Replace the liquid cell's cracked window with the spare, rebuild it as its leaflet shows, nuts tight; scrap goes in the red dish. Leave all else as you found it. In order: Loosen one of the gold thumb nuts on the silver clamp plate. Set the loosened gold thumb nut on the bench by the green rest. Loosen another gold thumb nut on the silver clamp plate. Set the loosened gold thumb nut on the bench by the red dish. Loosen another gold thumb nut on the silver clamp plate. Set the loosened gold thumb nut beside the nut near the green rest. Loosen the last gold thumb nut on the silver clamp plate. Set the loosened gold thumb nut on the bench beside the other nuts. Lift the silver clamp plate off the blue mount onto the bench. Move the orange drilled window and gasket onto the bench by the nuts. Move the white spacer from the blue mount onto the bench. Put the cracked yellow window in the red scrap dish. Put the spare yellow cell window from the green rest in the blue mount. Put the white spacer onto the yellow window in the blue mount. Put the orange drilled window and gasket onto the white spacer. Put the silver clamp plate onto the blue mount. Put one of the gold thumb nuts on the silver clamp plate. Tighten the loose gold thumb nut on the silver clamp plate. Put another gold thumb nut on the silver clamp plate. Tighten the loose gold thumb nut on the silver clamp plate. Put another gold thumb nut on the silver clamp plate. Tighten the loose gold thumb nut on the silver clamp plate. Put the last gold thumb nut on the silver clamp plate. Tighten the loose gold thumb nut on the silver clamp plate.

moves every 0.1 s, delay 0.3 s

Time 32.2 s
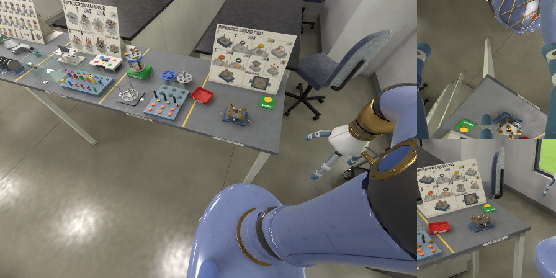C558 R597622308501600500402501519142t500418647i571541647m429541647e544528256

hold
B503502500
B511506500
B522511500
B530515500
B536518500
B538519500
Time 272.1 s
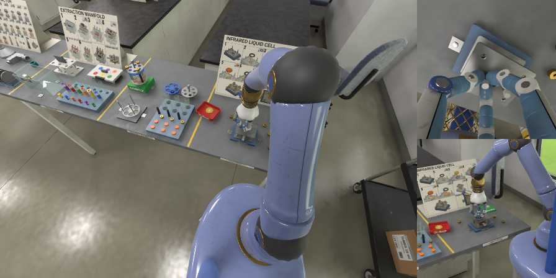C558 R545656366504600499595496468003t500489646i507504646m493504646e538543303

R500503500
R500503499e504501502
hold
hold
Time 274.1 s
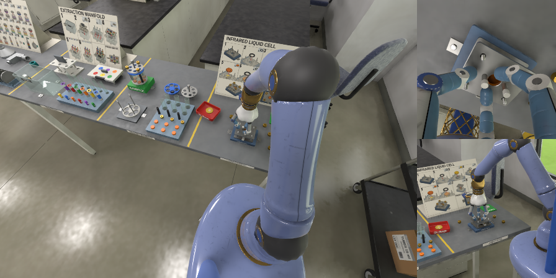C558 R544659366502600499595497468027t500476647i517510647m482510647e539544305

R500489500t500502500i499500500m501499500
Rt500499501i505503502m495503502
hold
Rt500499501
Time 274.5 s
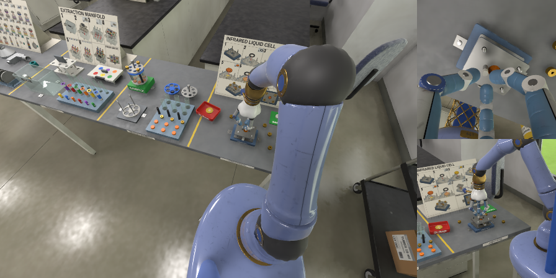C558 R544652366500600501595500468009t500484644i509505643m491506643e541541301

R505500502500489500500t500497501i504502501m496502501
R515500506500469500500t500497500
R523500509500455500500
R525500510500450500500
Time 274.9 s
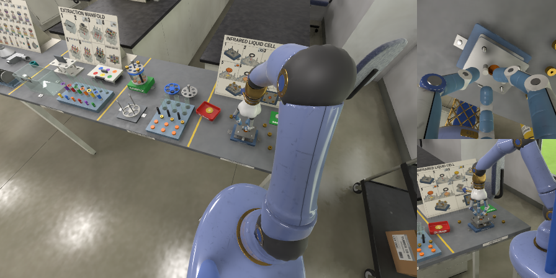C558 R545651366500600500596500470022t500481647i516509646m484509646e541541301

R524500510500449501500
R524500510500449501500
R525500510501449501500
R525500510501449500500
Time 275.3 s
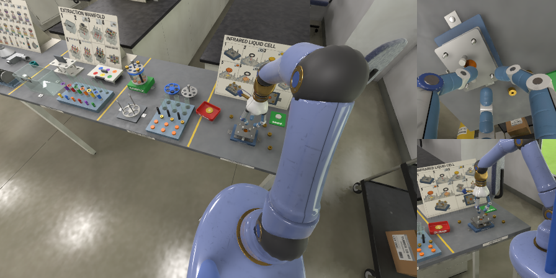C558 R554651370500600500593500537027t500478646i518510647m481511647e547542303

R524500510501449500500
R524500510501449500500
R524504510500451500500
R523512509500453500500
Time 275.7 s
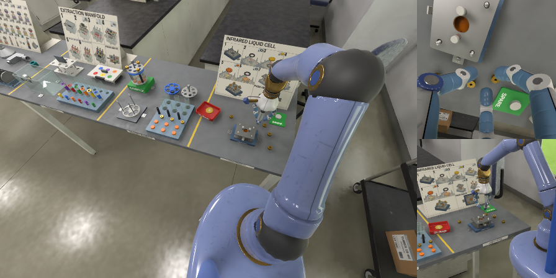C558 R565651375500600500539500592027t500478646i518511647m481511647e557545306

R517519507501464500500
R508523503501483500500
R501518500
R499508499
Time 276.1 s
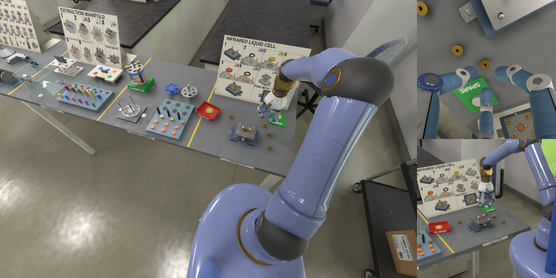C558 R576655378500600500469501595027t500478646i518511647m481511647e567550309

hold
hold
R500500500
R500505500
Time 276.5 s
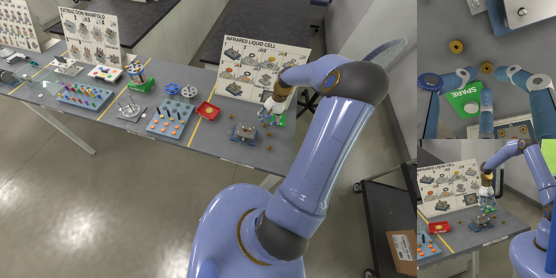C558 R577661379500600500461500592027t500478646i518511647m481511647e570554312

R500515501
R500520501
R500517500
R500511499
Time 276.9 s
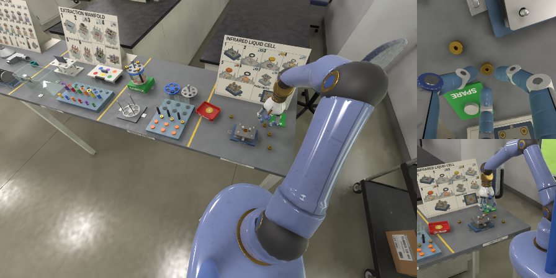C558 R577663379500600500461500592027t500478646i518511647m481511647e570554312

R500506500
R500503500
R500501500
hold
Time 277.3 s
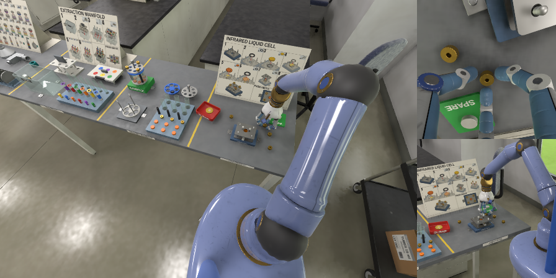C558 R577670379500600500461500592027t500478646i518511647m481511647e570558315

hold
R500500500t500504500i496497500m505498500
hold
Rt500504500i495497500m505497500
Rt500504500i495498500m505497500
Rt500504500i495498500m505497500
